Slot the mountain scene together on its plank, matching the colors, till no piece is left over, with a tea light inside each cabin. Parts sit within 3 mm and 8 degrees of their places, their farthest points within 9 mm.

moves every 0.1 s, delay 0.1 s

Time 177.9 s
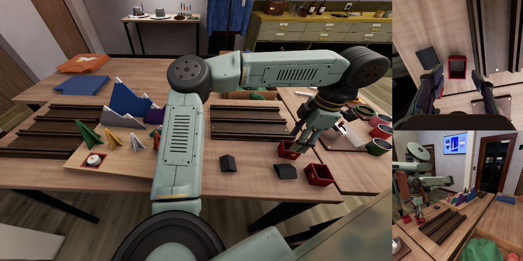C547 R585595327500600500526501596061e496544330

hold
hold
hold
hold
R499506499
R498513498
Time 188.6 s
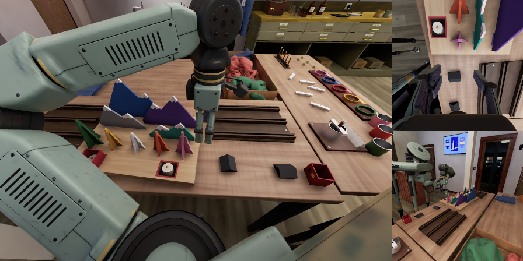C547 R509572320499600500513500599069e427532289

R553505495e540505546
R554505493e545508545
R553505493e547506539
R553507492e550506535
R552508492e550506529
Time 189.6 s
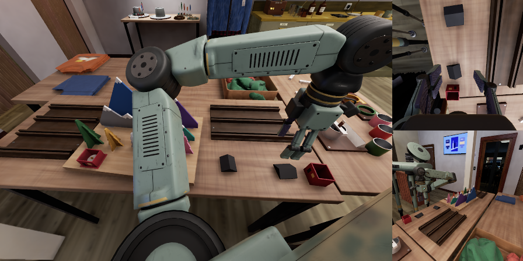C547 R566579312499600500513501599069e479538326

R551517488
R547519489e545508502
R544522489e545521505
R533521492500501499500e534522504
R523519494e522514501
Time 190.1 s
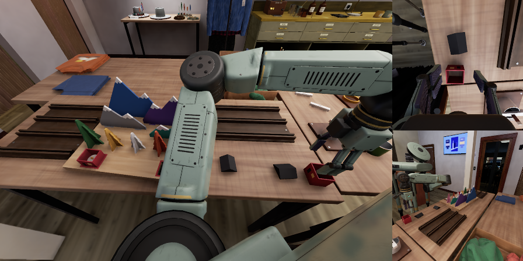C547 R592589305499600500513500599069e506542328

R512514498e510508501
R505509499
R501505501
hold
hold
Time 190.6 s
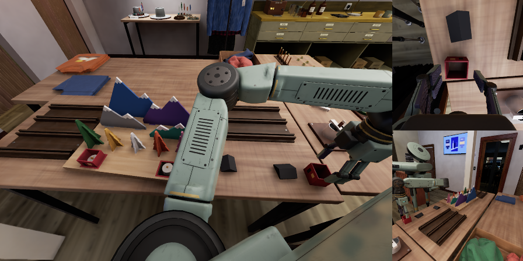C547 R599596303500600500513500599069e513546328

hold
hold
R499506499
R498512498
R498514498
R499512499500500500474
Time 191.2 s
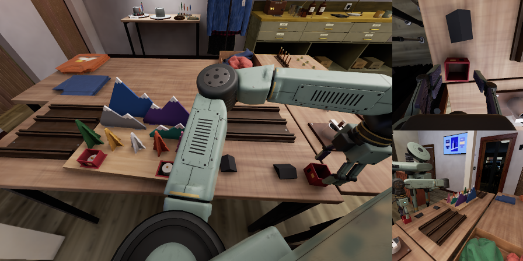C547 R598599303500600500514500599069e513547329

R500510500
R500506500
R500503500
hold
hold
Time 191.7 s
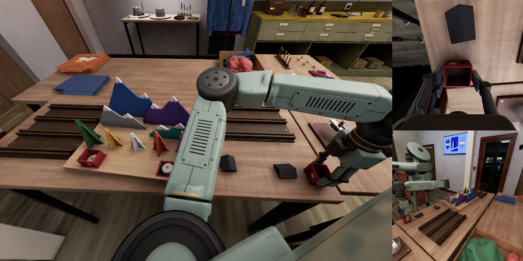C547 R598603303500600500514500599055e512549330

hold
hold
R500489500
R500476500
R497467501501501500500
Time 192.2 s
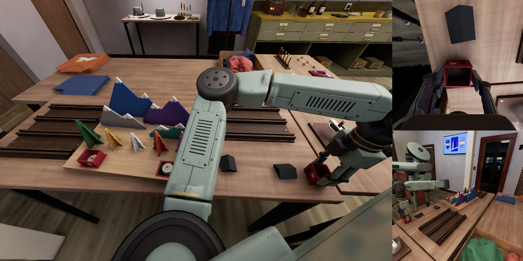C547 R598601303500600500514500599054e512549329

R492464502501503500500
R476469506500509500500
R460475510499515500500
R450483513500518500500
R447489512500519501500
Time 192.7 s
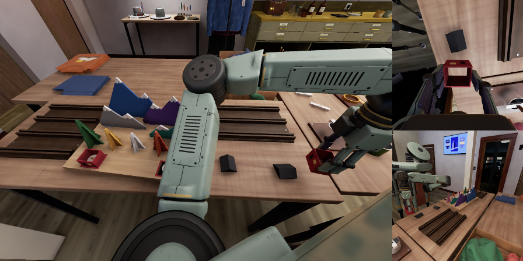C547 R588585305501600500526499596054e503542329

R445492511500520501500e452515505
R444494509499520501500e449509499
R444496508500521501500e444501492
R443497507500521501500e441497485
R442498506500521501500e439497479
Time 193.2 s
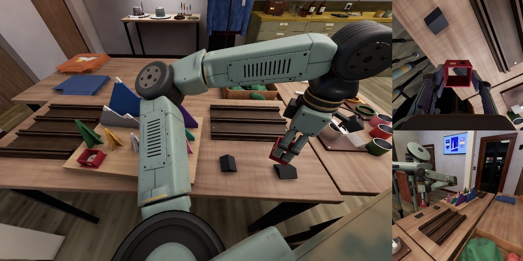C547 R559580311501600500559499581054e475546329

R442499504499521501500e441499475
R443500502499521501500e442500470
R444501501500521501500e444499464
R443501500500521501500e446503460
R442501499500521501500e447504454
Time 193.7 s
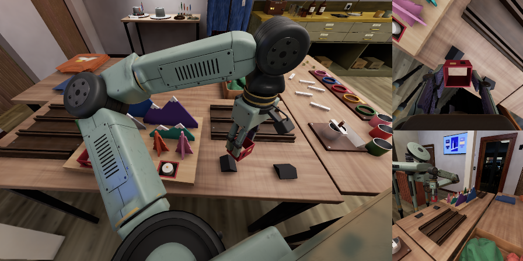C547 R529579313501600500585499552054e442546314

R443503498500521501500e451503448
R444504496499521501500e455504443
R444506494499520501500e460505438
R445508493500519501500e466507436
R446513493500520501500e471509434
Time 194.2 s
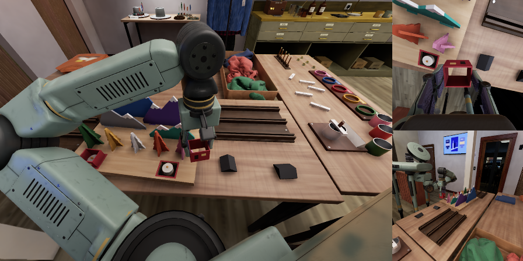C547 R498581311501600500599499516054e416549285

R451518493500518501500e478510437
R466521494500513501500e488506452
R479522496500508501500e494502465
R491518498e498497480
R498511500500501500500e500495490
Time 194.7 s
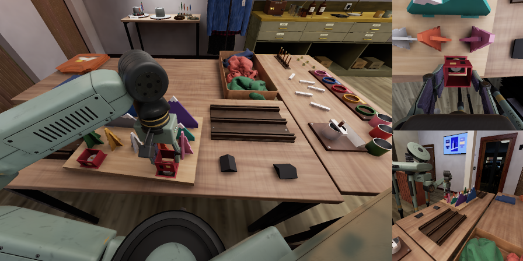C547 R476590307500600500599500488054e406554256

R500505500e501496495
hold
R500500500
hold
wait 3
R500501500
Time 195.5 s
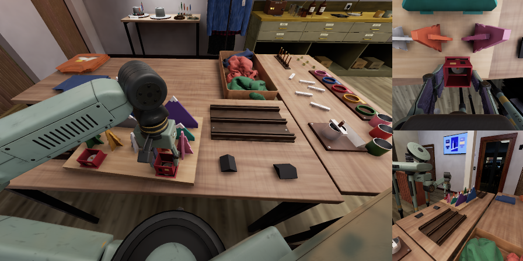C547 R476593307500600500599500487054e406552253

R500504501
R500505501500499500500
R500506500
R500506499
R500506500
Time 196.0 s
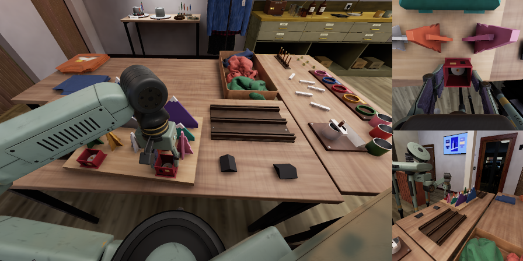C547 R476596307500600500599500488054e406553253

R500505500
R500505500
R500505500
R500506500
R500506500
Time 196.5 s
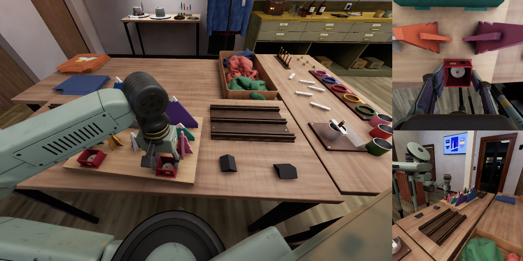C547 R476599307500600500599500488054e405555253

R500506500
R500500500
hold
hold
hold
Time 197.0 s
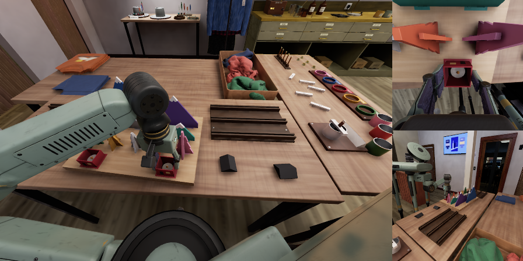C547 R476599307500600500599500488054e405555254

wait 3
R499501500
hold
R499502499
R500503499
R500504499
R500505499
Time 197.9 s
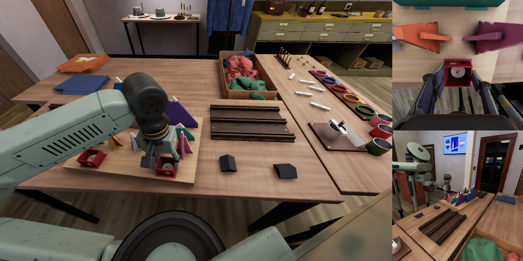C547 R475599307500600500599500488054e405555253

R500500500
hold
hold
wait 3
R500500499
R500501499
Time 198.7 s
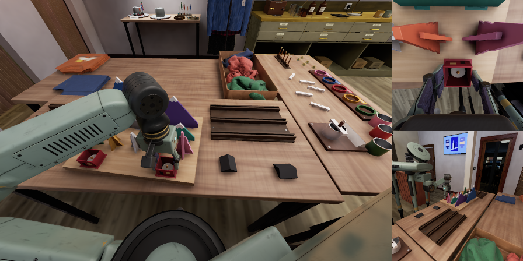C547 R476599307500600500599500488054e405555253

hold
R500501499
R500502499
R500503499
R500503500
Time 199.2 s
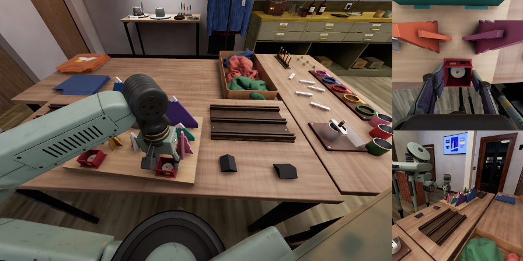C547 R476599307500600500599500488054e405556253

R500503500
hold
hold
R499501500
R499500500500500500515
hold
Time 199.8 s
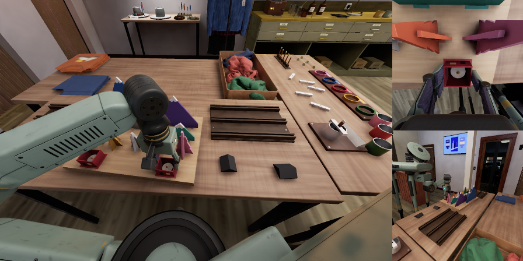C547 R475600307500600500599500488055e405556253

hold
hold
hold
hold
R501498500
R503489500500498500500
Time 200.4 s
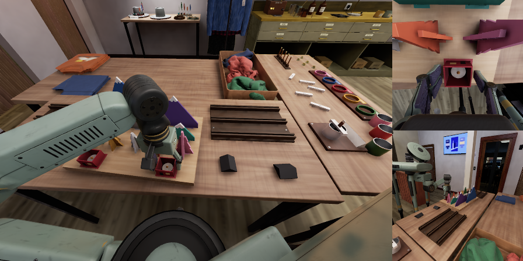C547 R475600307500600500599500488070e405556253

R507479501500494500500
R518477502500484500500
R529481504500473500500e517456512
R535489505500468500500e519460520
R536494505500466499500e516479533
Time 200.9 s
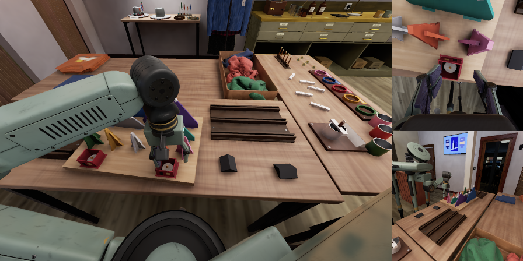C547 R485590308499600500598501518070e412539260

R536497505500466499500e513493542
R537499505500466499500e515498545
R537501505500466499500e518501546
R537502505500465500500e521501546
R537504505500465500500e524502546
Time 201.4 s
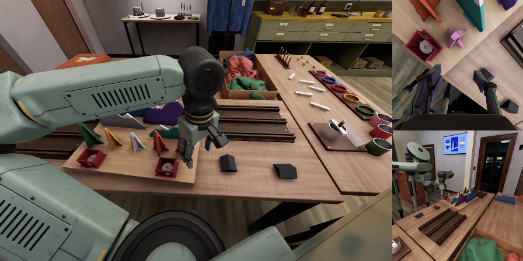C547 R502589311500600500573500568070e419537279

R537506505501465499500e525505544
R537509505501465499500e526508543
R534513505500468499500e527512540
R528517504500474499500e523516534
R519518503500481500500e516516525
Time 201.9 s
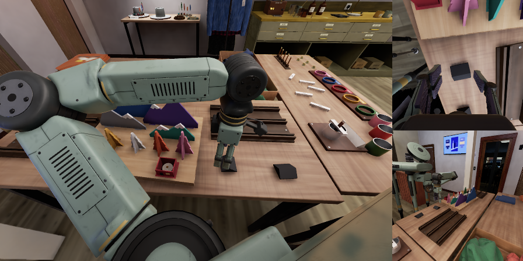C547 R524594314500600499514501599070e435541306

R510515501500489500500e509515516
R504510500e502513509
R501505500e499508504
Re499503501
R500500500
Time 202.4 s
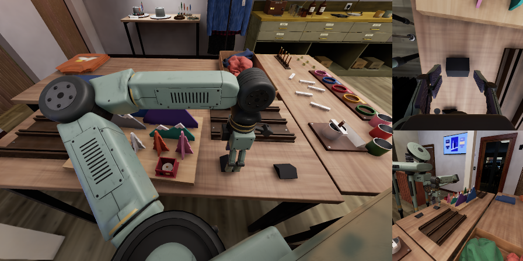C547 R528600314500600499500501600070e438546311

hold
hold
R499507500501500500500
R499513500
R499514499
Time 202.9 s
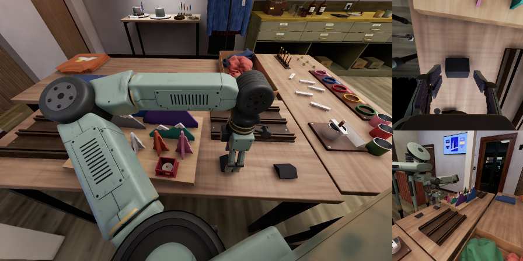C547 R528603314500600500500500600070e438547311

R499513499500500499476
R499510500
R500506501
R500503500
hold
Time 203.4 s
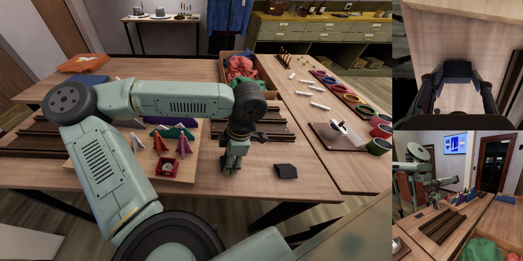C547 R527607314501600500500500600057e437549311

hold
hold
hold
R500489500
R499476500
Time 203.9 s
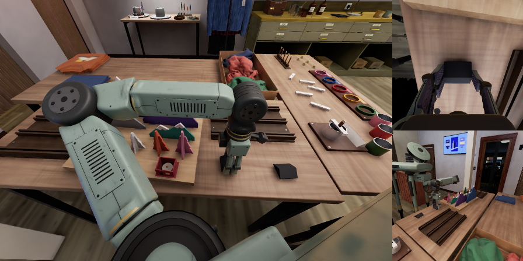C547 R527605314501600500500500600056e437548311

R497461500500498501500
R493452500500497501500
R485449500500495500500
R475453500500491500500
R463461501500487500500
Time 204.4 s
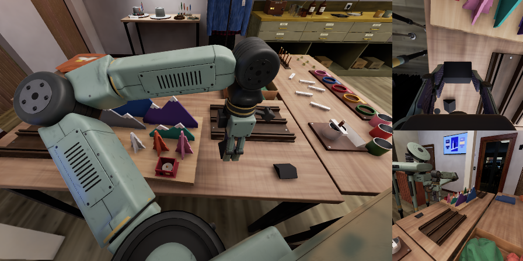C547 R522584314501600501494499600056e435541306

R454472500499484501500
R448481501499481501500
R445488501499480501500
R443493501500480501500e470507450
R443496501500480501500e474502443
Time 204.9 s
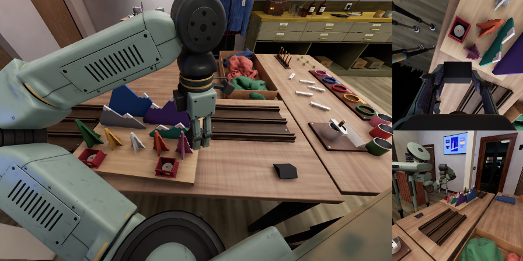C547 R497571314501600500463500593056e419542286

R444498500500480501500e480497438
R443500500500480501500e486497439
R442501501500479501500e490501445
R444503501500480500500e497496448
R443505501500480500500e499498453
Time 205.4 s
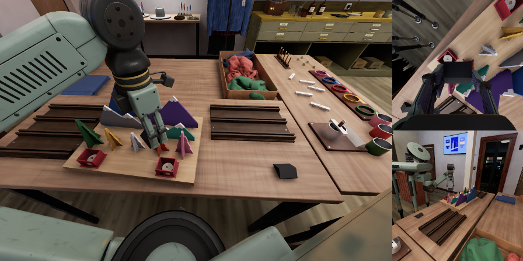C547 R463571315501600500429500570056e409542249

R444506500500480501500
R443508501500480501500e499507471
R444510501500480501500e505496469
R445513501500480501500e506495473
R447517501500481501500e502502481
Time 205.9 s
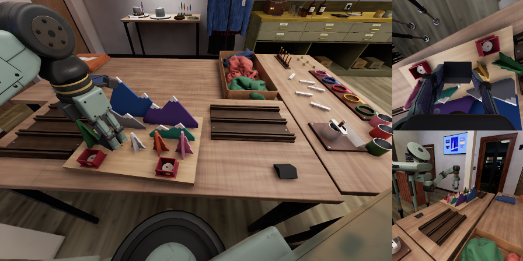C547 R433576315501600500408501539056e410543232

R449522502500482501500
R452526501501483501500
R464526501501487501500
R477523501500492501500
R488518501500496501500
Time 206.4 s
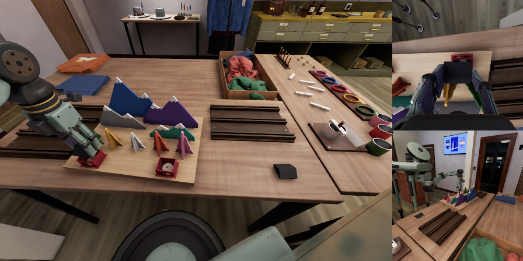C547 R413588315500600500401500515056e409548227

R495511501500498501500
R499505500
hold
hold
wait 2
R500502501
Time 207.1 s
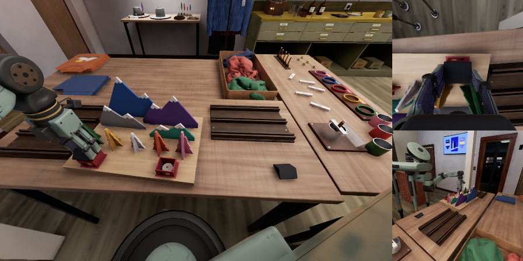C547 R410592315499600500401499512056e409550227

R500505502
R500506501
R500506500
R500506500
R500505500
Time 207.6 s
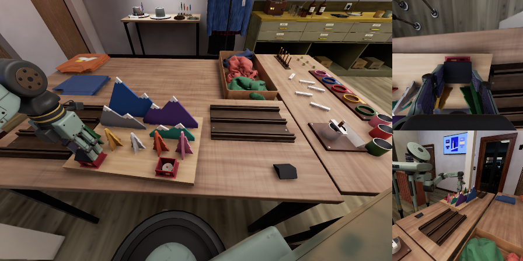C547 R410595315499600500401499512056e408551227

R500503500
R500503500500500500500
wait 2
R500501500
R500500500500500500514
hold
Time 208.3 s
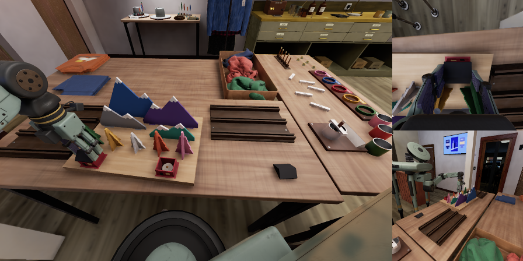C547 R410595315500600500401500512058e408551227

hold
hold
R501498500
R503489500
R508479500
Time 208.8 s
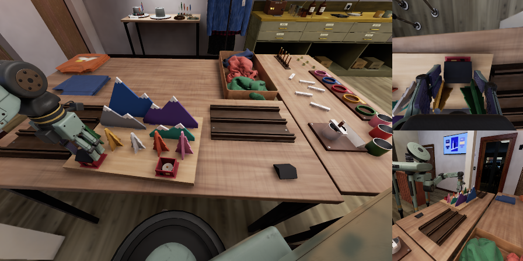C547 R411593315500600500401500512070e409550227

R525476499500499500500
R542478498
R553484497500498500500
R557490497
R558495497499498499500
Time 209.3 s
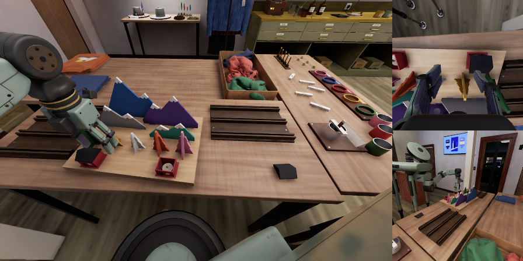C547 R429583314499600501400499510070e411543228

R558498498e500493517
R557499498500498499500e497499523
R557500497e500493524
R557500497500498499500e501492529
R558501497500498499500e500496538
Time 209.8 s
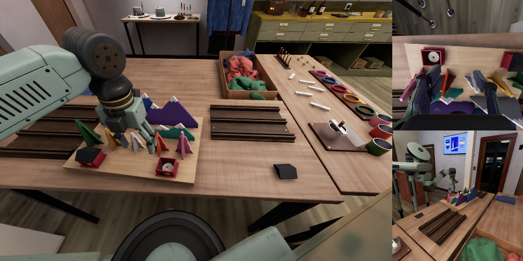C547 R463582313499600500400499507070e412537241

R557502497500498499500e500501547
R558502498500498499500e503501553
R559503498e508504562
R558503497500498499500e514501562
R558504498e521501565
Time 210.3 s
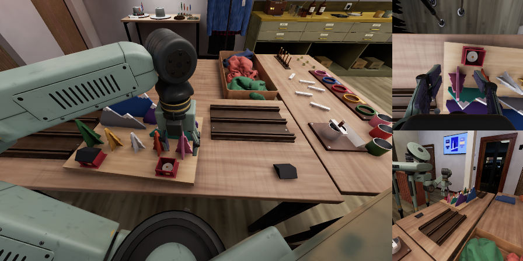C547 R491583312499600500400499504070e414536263

R557504498500498499500e528506569
R558505498e535509571
R558505498500498499500e542506565
R557505497500498499500e547502555
R557506497500498499500e551504550
